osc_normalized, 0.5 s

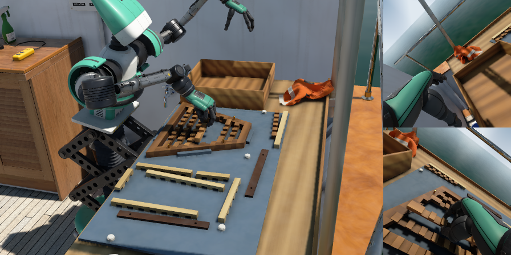R 470 -101 914, -2 12 -99, 100 2 -1, 0, tips 14 33 124, 21 61 126, 6 34 76, -12 63 122, -19 33 63. L 462 473 1101, 0 0 -100, -100 0 0, 96, tips 15 12 123, 21 -106 124, 4 -106 125, -12 -107 122, -28 -104 102. Base. Camera 923 -1483 1677, -31 82 -48, 95 32 -6

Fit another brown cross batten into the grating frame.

[0.009, -0.002, -0.063, -0.037, -0.033, -0.044, 1.00, 0.000, 0.000, 0.000, 0.000, 0.000, 0.000, 0.000, 0.000, 0.000, 0.000, 0.000, 0.000, 0.000, 0.000, 0.000, 0.000, 0.000, 0.000, 0.000, 0.000, 0.000, -1.00, 0.000, 0.000, 0.000, 0.000, 0.000, 0.000, 0.000, 0.000, 0.000, 0.000, 0.000, 0.000, 0.000, 0.000, 0.000, 0.000, 0.000, 0.000]
